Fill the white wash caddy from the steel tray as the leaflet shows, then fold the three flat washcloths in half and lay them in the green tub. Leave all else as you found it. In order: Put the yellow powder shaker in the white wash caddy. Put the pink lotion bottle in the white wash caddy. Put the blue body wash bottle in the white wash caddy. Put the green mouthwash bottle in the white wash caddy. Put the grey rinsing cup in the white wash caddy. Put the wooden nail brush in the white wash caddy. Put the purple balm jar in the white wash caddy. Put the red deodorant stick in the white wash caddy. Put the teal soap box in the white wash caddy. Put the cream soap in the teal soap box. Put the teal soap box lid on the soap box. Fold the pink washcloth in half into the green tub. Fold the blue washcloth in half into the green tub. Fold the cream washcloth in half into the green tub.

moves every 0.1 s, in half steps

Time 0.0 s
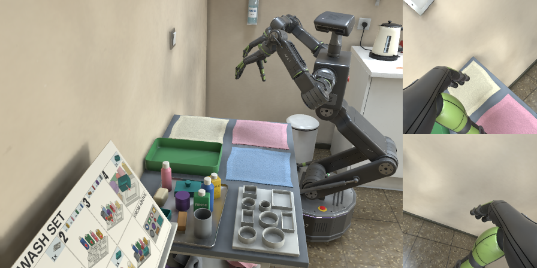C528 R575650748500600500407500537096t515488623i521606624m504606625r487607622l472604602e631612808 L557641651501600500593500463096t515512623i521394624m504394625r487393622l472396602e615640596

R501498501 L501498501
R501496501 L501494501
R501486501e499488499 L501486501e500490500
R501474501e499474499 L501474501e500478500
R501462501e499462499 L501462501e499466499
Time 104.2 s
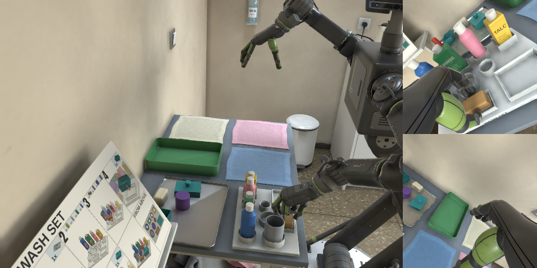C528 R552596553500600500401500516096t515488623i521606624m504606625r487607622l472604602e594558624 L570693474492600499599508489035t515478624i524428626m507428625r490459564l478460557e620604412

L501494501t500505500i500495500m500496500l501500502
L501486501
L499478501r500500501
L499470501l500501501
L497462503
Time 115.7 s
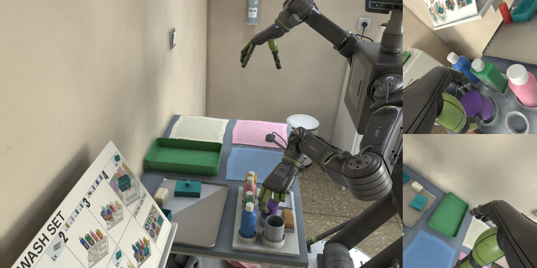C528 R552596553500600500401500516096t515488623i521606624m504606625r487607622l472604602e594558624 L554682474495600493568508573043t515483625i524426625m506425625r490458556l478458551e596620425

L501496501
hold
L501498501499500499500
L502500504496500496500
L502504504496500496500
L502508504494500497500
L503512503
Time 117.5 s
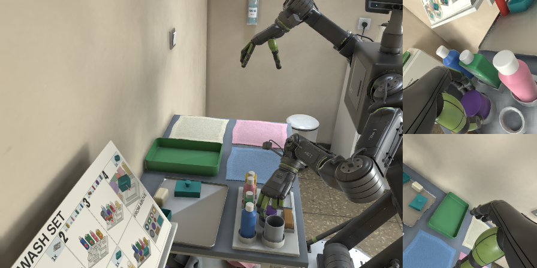C528 R552596553500600500401500516096t515488623i521606624m504606625r487607622l472604602e594558624 L554689475499599490568509573043t515484625i524425625m506425626r490458556l478458551e594624428

Lt500502500i500498500m500498500
Lt500504500i500496500m500496500
Lt500506500i500492500m500491500r500501502l500501501
Lt500505500r501503503l501503503
Lt500502500m500496500r500501506l501502505
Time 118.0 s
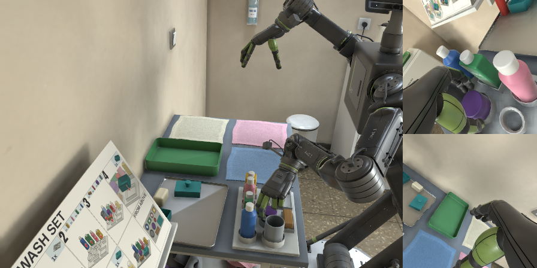C528 R552596553500600500401500516096t515488623i521606624m504606625r487607622l472604602e594558624 L554689475498599490568509573058t515490625i524418625m507416626r490460559l478461553e594624428

Lr500501504
Lr500500503l500500502
Lr500500502l500500502
Lr500500502
Li499500500r500500502l501500502
Lr500500502l501500502
L503492503r500500502
L504486501l500500501
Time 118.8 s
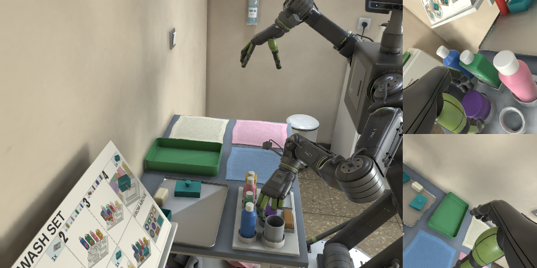C528 R552596553500600500401500516096t515488623i521606624m504606625r487607622l472604602e594558624 L554689475499599490568509573058t515490625i523417625m507416626r490460565l479461559e594624428

L503476500r500500501l500500501
L503466500
L503454503
L501446501
L503438500e498474493
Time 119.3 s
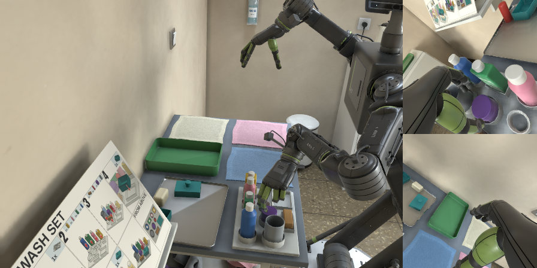C528 R552596553500600500401500516096t515488623i521606624m504606625r487607622l472604602e594558624 L554679475498599490568508573058t515490625i523417625m507416626r490460566l479461560e594620427

L503430500e495466493
L499432501497504500500e497472492
L485442502497508500500
L466460504499514499500
L445476506499520499500
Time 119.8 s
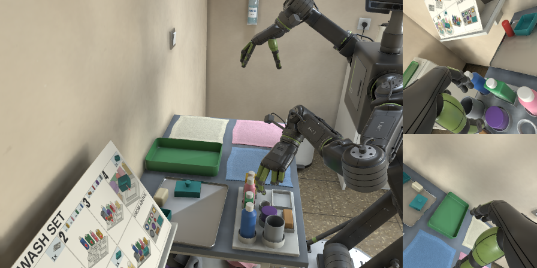C528 R552596553500600500401500516096t515488623i521606624m504606625r487607622l472604602e594558624 L551664475498599489572509569058t515490625i523417625m507416626r490460566l479461560e593614426

L434488507499526499500
L430494508499528499500
L429496506499528499500
L429498500499526499500
L429500494500524500500
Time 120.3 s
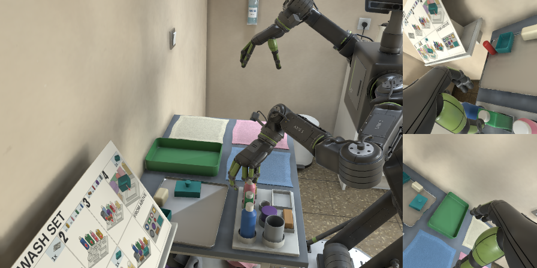C528 R551596553500600500401500516096t515488623i521606624m504606625r487607622l472604602e594558624 L531663476499599488587507549058t515490625i523417625m507416626r490460566l479461560e591613427

L430504490499524501500e494494503
L430506487499524501500e493494505
L432508488500522500500e490500507
L432506488500522500500e489502509
L430506487499522501500e482500513
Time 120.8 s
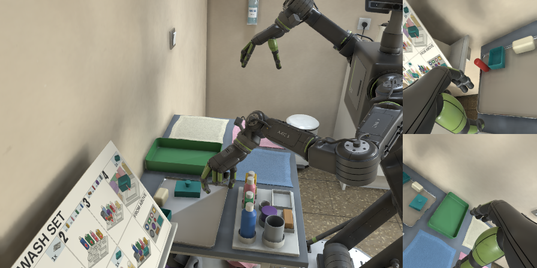C528 R552596553500600500401500516096t515488623i521606624m504606625r487607622l472604602e594558624 L512665472497599488595506530058t515490625i523417625m507416626r490460566l479461560e589612428

L429506486499522501500
L432508486499524499500
L432506486500524500500
L432508486499522501500
L432512486499520501500
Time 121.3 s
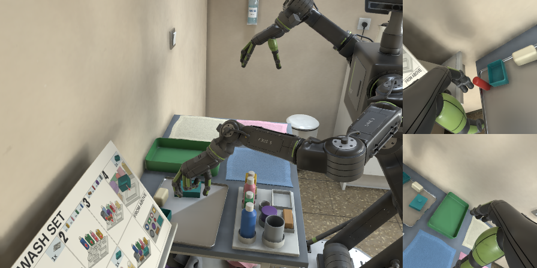C528 R551596553500600500401500516096t515488623i521606624m504606625r487607622l472604602e594558624 L493668468496599488599505509058t515490625i523417625m507416626r490460566l479461560e583613434

L434516488500516500500
L439522490500510500500
L446526491
R503498503 L456526492
L464522494
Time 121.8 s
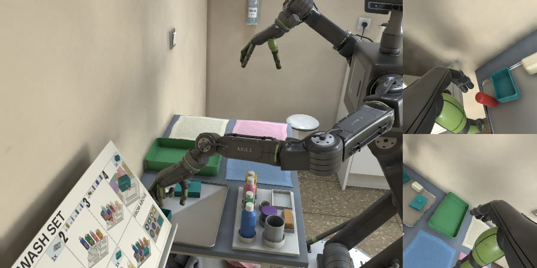C528 R551596553500600500401500516096t515488623i521606624m504606625r487607622l472604602e594558624 L477674465496599489600505501058t515490625i523417625m507416626r490460566l479461560e574616444

L473518497
L483512498
L490506499
hold
hold
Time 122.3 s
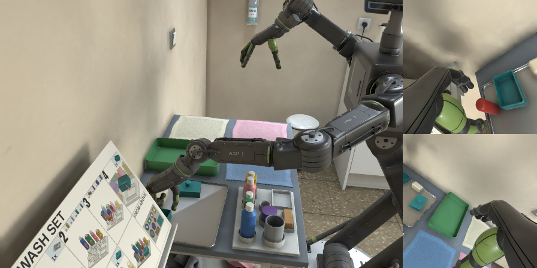C528 R551596553500600500401500516096t515488623i521606624m504606625r487607622l472604602e594558624 L471677464495599489600505501058t515490625i523417625m507416626r490460566l479461560e571618450

hold
hold
L500504500t500496500i500505500m500506500
L499512499
L496522499t500496500i500505500m500506500
L496526499t500496500i500504500m500504500
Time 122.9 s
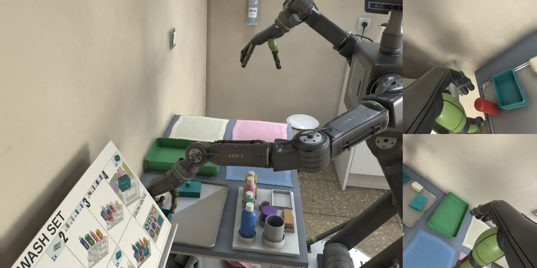C528 R551596553500600500401500516096t515488623i521606624m504606625r487607622l472604602e594558624 L470680463495599488600505501049t515487625i523422625m507422626r490460566l479461560e570619452

L499530501t500496500
L503530500t500500499i501500500
L504524501t500495499i500503500m500503499r500500499l500500499
L504516501t500499500i501500500m500500499r500500501l501500500
L503508503t500495500i500503500m500502499r500500499l500500499
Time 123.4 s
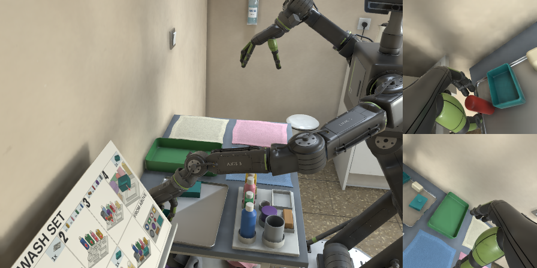C528 R551596553500600500401500516096t515488623i521606624m504606625r487607622l472604602e594558624 L470688463495599488600505501041t515482624i524425625m506426625r490460566l479461559e570623455

L503500503t500500501i500499500m500499500r500500501l500500501
hold
Lt500502500
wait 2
L504494501r500500499
hold
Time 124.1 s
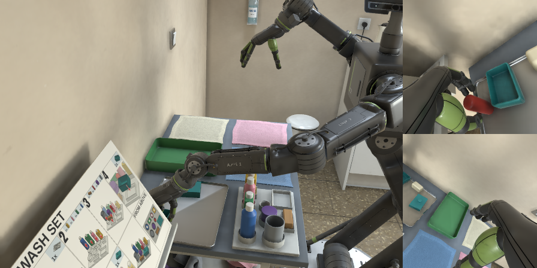C528 R551596553500600500401500516096t515488623i521606624m504606625r487607622l472604602e594558624 L470688463495599488600505501042t515482624i524425625m506425625r490460567l478461560e570623456

hold
hold
Lt500495500i500505500m500504500
hold
Lt500495500i500505500m500505500
Lt500496500i500505500m500505500
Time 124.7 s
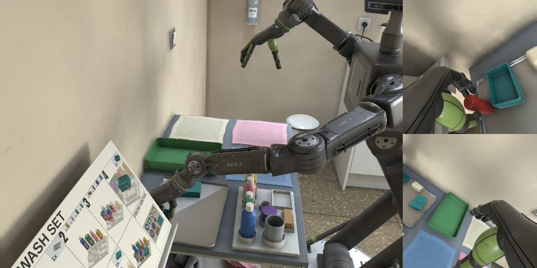C528 R551596553500600500401500516096t515488623i521606624m504606625r487607622l472604602e594558624 L470688463495599488600505501032t515477624i524430625m506430625r490460566l478461560e570623455

Lt500496500i500505500m500504500
Lt500496500i500505500m500505500
Lt500496500i500505500m500504500
Lt500495500i500505500m500505500
Lt500501500i500501500m500505500
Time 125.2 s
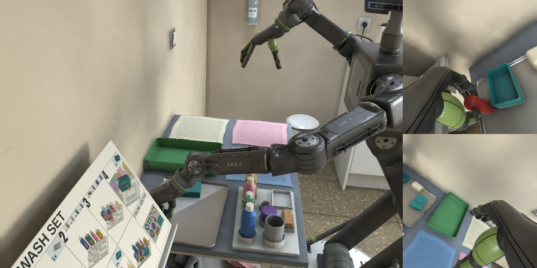C528 R551596553500600500401500516096t515488623i521606624m504606625r487607622l472604602e594558624 L470688463495599488600505501022t515474625i524436626m506436625r490460566l478461560e570623455

Lt500496499i499502499m500501499l500500499
Lt501490497i499504498m500502498r500500498l501499498
Lt501488497r500500497l501500497
Li499505499m500503499r500500497l501499497
Lt501491498r500500497
